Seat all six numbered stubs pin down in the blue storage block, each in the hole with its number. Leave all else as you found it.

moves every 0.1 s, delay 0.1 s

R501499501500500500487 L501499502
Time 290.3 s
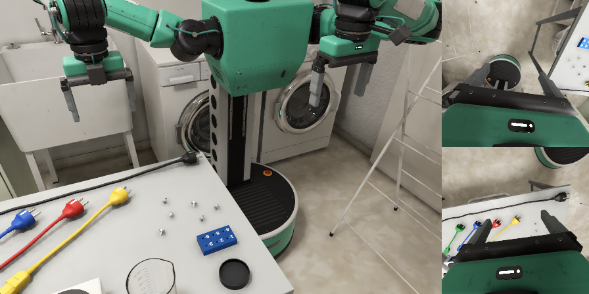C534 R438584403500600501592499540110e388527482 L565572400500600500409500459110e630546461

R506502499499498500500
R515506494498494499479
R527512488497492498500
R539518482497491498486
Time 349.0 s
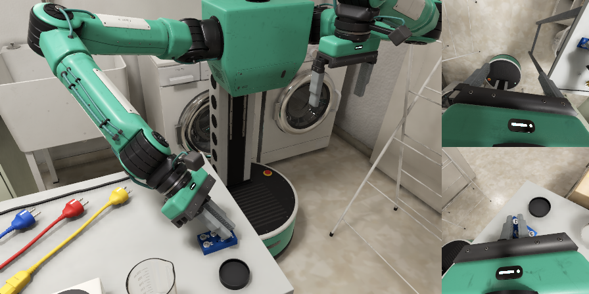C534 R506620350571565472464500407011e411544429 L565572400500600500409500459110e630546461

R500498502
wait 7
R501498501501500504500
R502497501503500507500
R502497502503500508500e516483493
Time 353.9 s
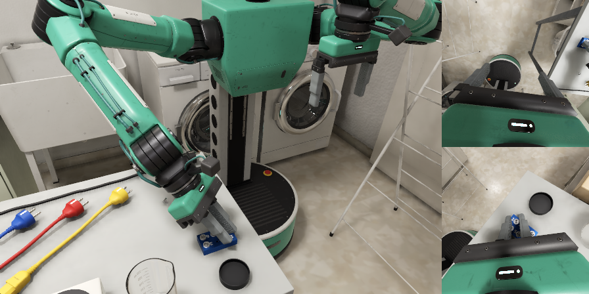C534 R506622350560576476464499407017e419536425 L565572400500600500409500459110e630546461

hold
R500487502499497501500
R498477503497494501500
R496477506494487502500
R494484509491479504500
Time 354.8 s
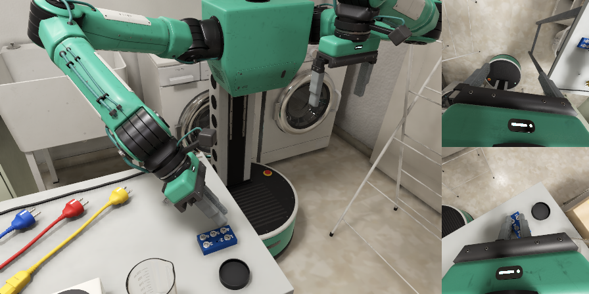C534 R503613353562577486497484401017e412540429 L565572400500600500409500459110e630546461

R490497511490476504500
R490499511490476504500
R489500511490476505500
R489499511490476505500
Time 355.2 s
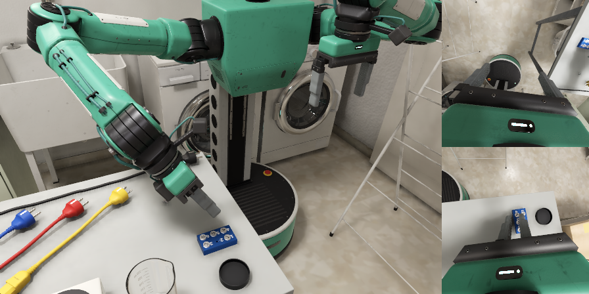C534 R498612358559580497538469413017e409544430 L565572400500600500409500459110e630546461

R489499512490476505500
R488500512490476505500
R488500511490477505500
R488500511490477505500
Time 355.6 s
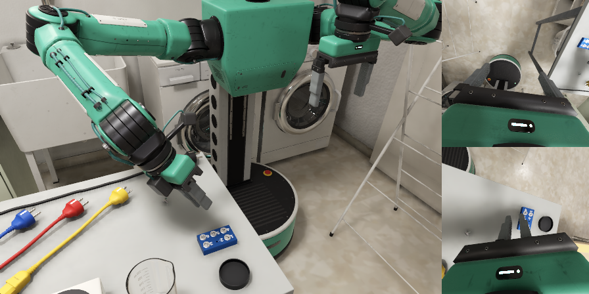C534 R493613362553585505569461439017e408545431 L565572400500600500409500459110e630546461

R488500511490476505500
R487501511490476505500
R487501511490476505500
R487501511490476505500
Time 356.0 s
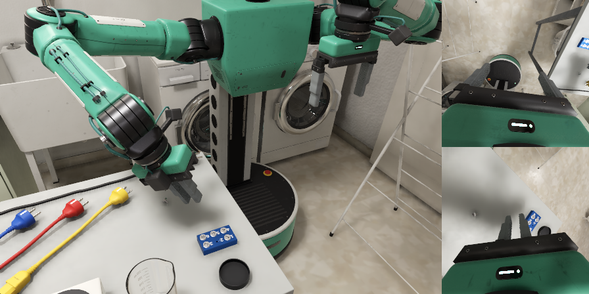C534 R487613367544589509588460474017e406546433 L565572400500600500409500459110e630546461

R488501511490476505500
R488501510490477505500
R488502510491477505500
R487502510491476505503e494506505
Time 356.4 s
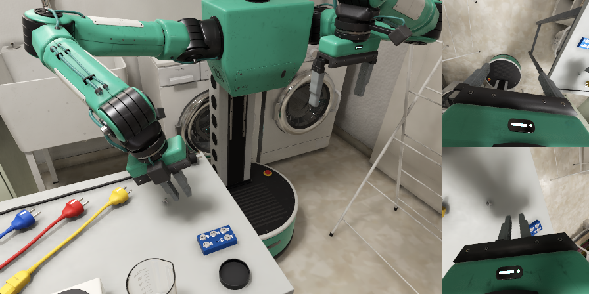C534 R481615371534594509593465513017e403547436 L565572400500600500409500459110e630546461

R487502510490476505500e493508506
R488502509490477505500e492509507
R489502509490476505500e493506507
R489503509490476505500e493508507
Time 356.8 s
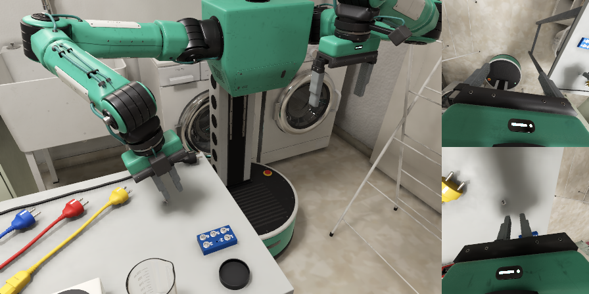C534 R476616374525597506585475546020e399551439 L565572400500600500409500459110e630546461

R489503508490477504500e492508509
R489504507491478504500e493509508
R491504506492480504500
R494505506493484504500
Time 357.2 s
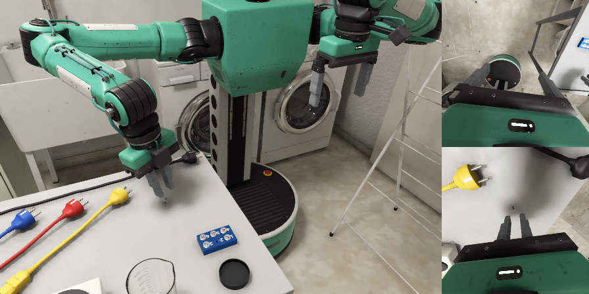C534 R471618378517598498560491579020e395555444 L565572400500600500409500459110e630546461

R496507504495490503500
R497508503497494501500
R498507502
R500505502
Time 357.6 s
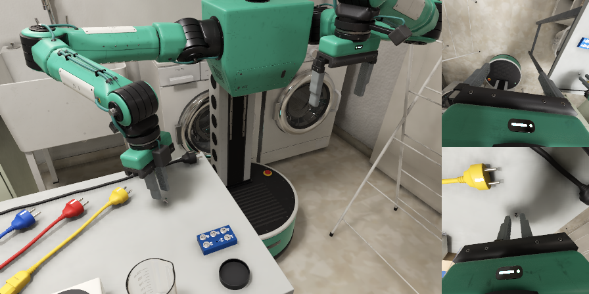C534 R469621379514599494546499589020e393559446 L565572400500600500409500459110e630546461

hold
hold
hold
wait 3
R501502502
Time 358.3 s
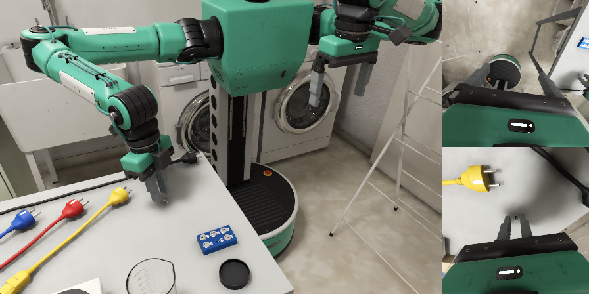C534 R468623379514599493545499589020e393559446 L565572400500600500409500459110e630546461

R501506502
R501507502500500501500
R501505502
R501503502
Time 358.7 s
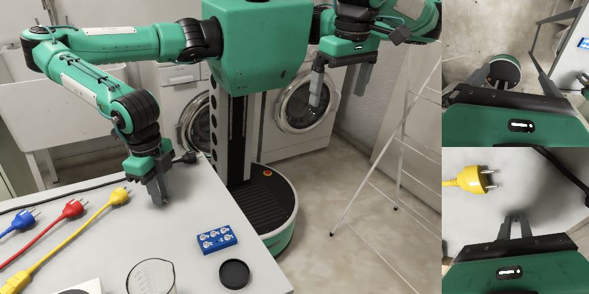C534 R469626379514599493545500589020e393559446 L565572400500600500409500459110e630546461

R500501501
R500500501
hold
hold
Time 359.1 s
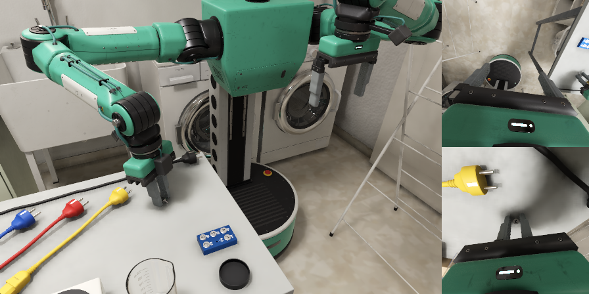C534 R469627380514599493545500589020e393559446 L565572400500600500409500459110e630546461

R500498501500500500480
hold
hold
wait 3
R502490501501502499500
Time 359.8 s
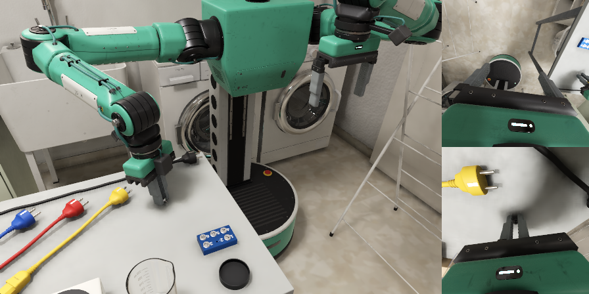C534 R468627379514599494545500589011e393559446 L565572400500600500409500459110e630546461

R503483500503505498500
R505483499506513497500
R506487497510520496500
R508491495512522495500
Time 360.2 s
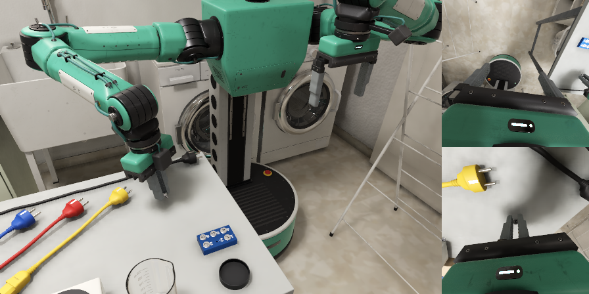C534 R469622379515599496551496586011e394557445 L565572400500600500409500459110e630546461

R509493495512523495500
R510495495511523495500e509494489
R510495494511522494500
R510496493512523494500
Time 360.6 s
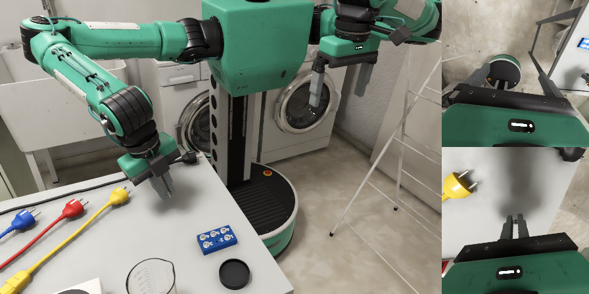C534 R473619376524597508578476558011e398553440 L565572400500600500409500459110e630546461

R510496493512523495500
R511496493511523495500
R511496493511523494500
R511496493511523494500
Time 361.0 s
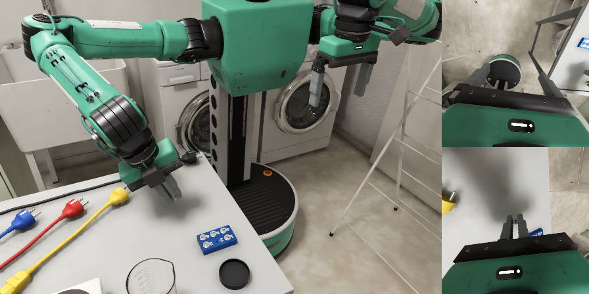C534 R478618372536592514590462522011e401550437 L565572400500600500409500459110e630546461

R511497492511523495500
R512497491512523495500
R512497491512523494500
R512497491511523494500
